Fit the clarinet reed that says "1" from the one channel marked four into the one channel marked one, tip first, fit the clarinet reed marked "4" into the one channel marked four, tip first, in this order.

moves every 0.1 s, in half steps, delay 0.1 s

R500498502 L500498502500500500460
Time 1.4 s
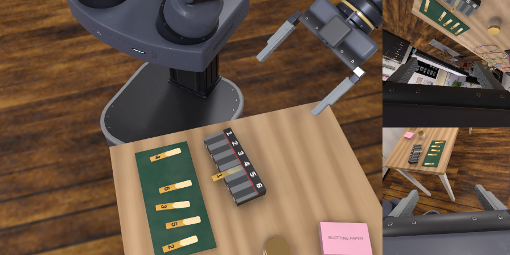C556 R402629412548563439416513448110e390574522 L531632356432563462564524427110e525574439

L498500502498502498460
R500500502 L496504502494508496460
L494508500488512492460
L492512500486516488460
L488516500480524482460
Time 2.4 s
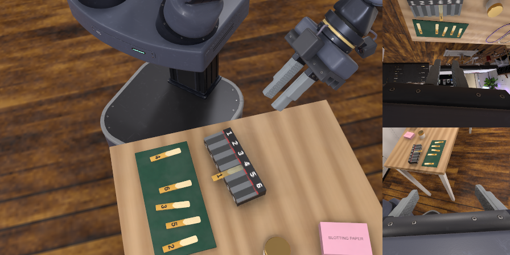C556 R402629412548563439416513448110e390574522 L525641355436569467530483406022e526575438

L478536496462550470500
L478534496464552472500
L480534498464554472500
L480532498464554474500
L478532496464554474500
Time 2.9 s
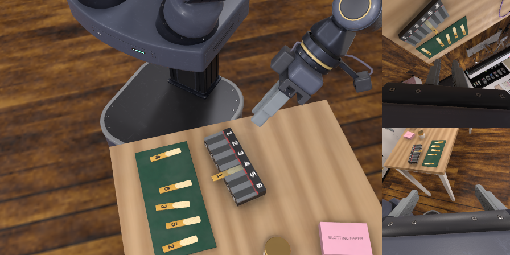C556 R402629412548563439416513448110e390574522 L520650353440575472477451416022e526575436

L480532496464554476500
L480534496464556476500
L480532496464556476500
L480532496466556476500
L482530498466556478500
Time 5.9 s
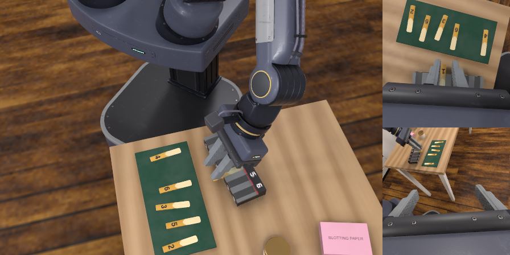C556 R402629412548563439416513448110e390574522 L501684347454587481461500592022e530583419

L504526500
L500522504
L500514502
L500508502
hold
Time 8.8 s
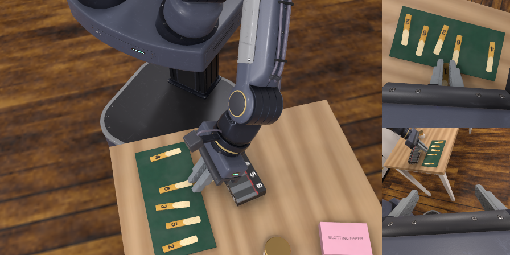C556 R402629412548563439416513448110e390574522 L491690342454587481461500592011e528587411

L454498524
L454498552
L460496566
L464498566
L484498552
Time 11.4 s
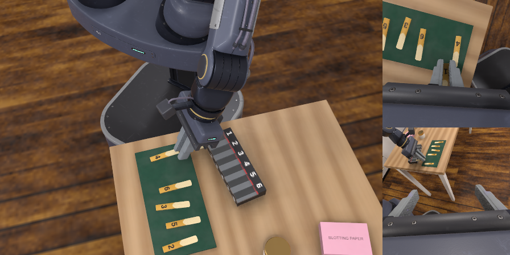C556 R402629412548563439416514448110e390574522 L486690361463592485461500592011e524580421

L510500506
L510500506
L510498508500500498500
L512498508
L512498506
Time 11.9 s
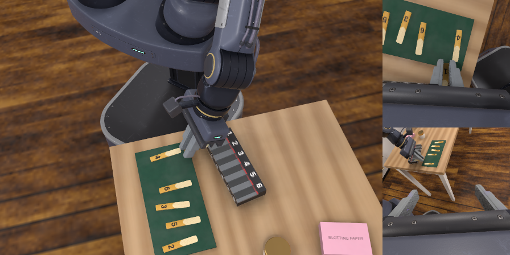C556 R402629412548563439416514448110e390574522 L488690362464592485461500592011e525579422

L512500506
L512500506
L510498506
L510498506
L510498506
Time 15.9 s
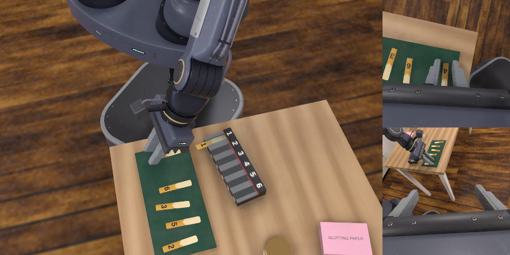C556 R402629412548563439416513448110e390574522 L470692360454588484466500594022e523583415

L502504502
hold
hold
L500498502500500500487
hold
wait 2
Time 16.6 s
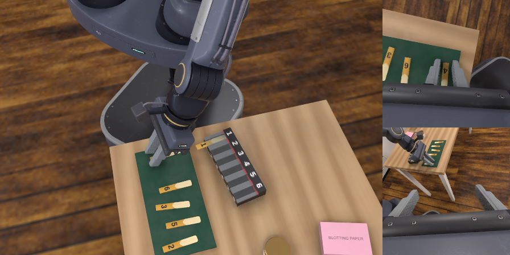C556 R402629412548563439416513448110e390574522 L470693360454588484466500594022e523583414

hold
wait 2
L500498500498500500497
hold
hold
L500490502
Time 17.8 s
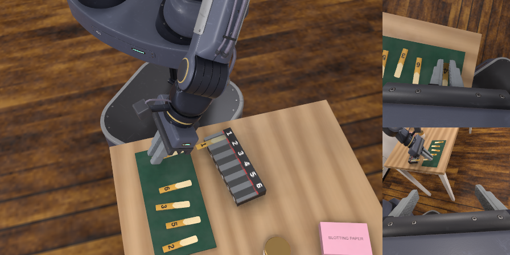C556 R402629412548563439416513448110e390574522 L472687356455587483465501594011e524581417

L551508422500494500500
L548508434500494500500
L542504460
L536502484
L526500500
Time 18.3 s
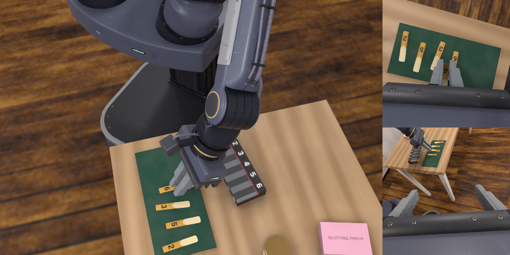C556 R402629412548563439416513448110e390574522 L485689339455588481461500592011e525587409

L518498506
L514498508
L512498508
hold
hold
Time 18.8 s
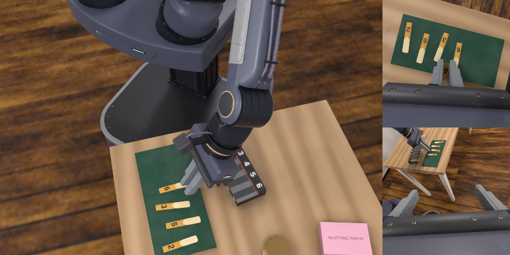C556 R402629412548563439416513448110e390574522 L489689340455587481461500592011e527587410

L500498502
hold
L502498502
L502498502498500504500
L504498504496500508500
L506498506494500512500
L506498506494500514500
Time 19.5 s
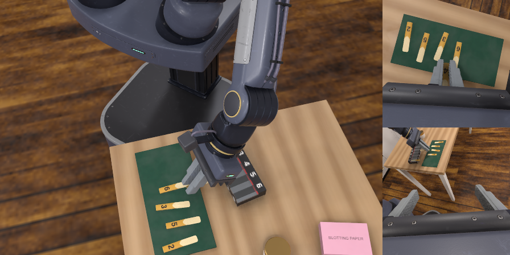C556 R402629412548563439416514448110e390574522 L490689341452585480461500592011e528587411

L508498504494500512500
L508498504496500508500
L508498504
L506498506500500502500
L506498506
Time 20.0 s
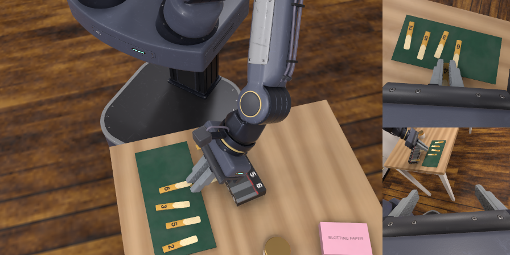C556 R402629412548563439416513448110e390574522 L492689341446581477461501592011e532588412

L508498506
L510498506
L512500506
L512500506
L510498506
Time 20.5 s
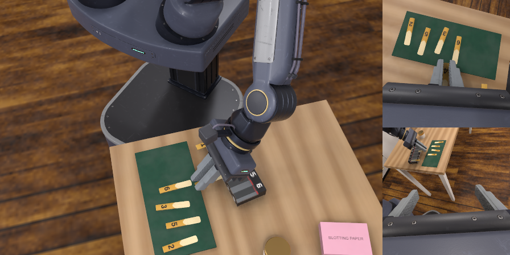C556 R402629412548563439416513448110e390574522 L494689343446581477461500592011e533588413

L510498506
L510500506
L510500506
L510498506
L510498506
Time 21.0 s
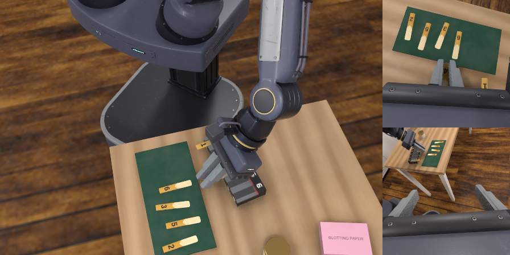C556 R402629412548563439416513448110e390574522 L497689344446581477461500592011e534588414

L510498508
L510498508
L512498506
L512498506
L510498506
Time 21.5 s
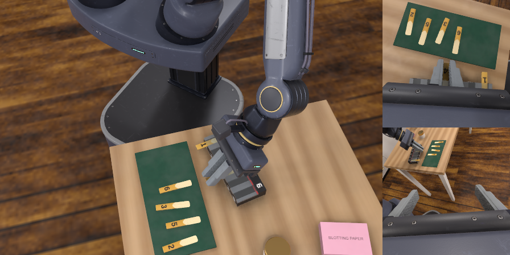C556 R402629412548563439416514448110e390574522 L500689345446581477461500592011e534587415

L510498506
L510498506
L508498506
L506498506
hold
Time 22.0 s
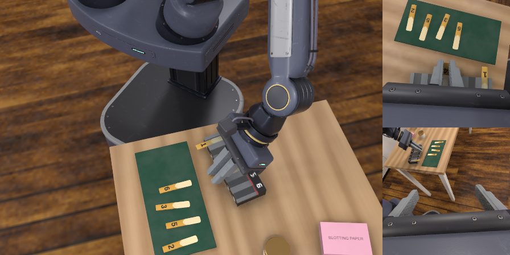C556 R402629412548563439416513448110e390574522 L502689346446581477461500592011e535587416

hold
hold
L500498502500500500511
hold
hold
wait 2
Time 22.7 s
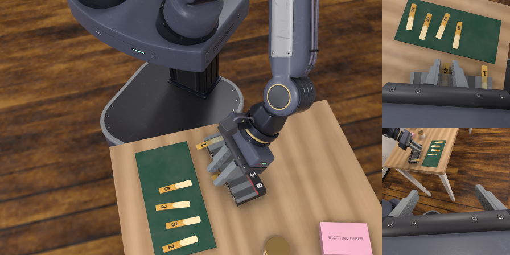C556 R402629412548563439416513448110e390574522 L502689346446581477461500592022e535587416

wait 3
L498486502500500500540
L498470502500500500540
L504446504500500500540
L514428508498500500540
L524422512498500500540
L532426516500500500540
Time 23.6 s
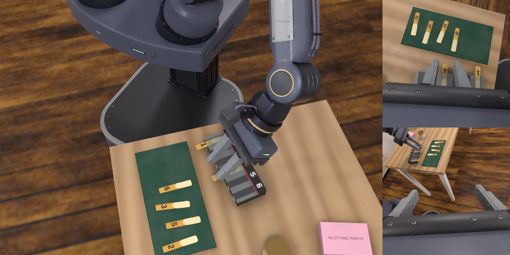C556 R402629412548563439416513448110e390574522 L503679347446581477461501592036e532583422

L528442514502500500540
L520462510500500500540
L508482506500500500531
hold
hold
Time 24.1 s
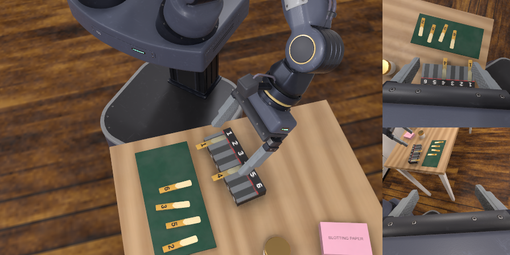C556 R402629412548563439416513448110e390574522 L509666349446581476461501592108e530578429

hold
hold
hold
hold
hold
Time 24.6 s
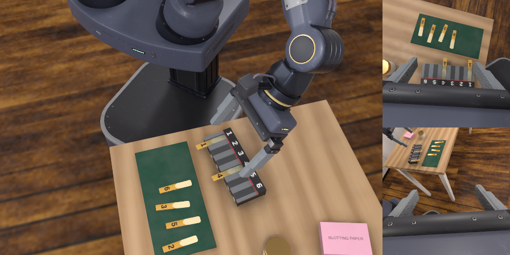C556 R402629412548563439416513448110e390574522 L509666349446581477461500592110e530578429

hold
hold
hold
hold
hold
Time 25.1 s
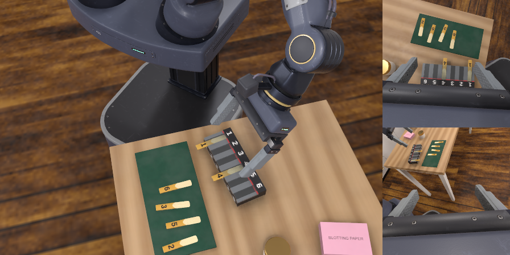C556 R402629412548563439416513448110e390574522 L509666349446581477461500592110e530578429

done
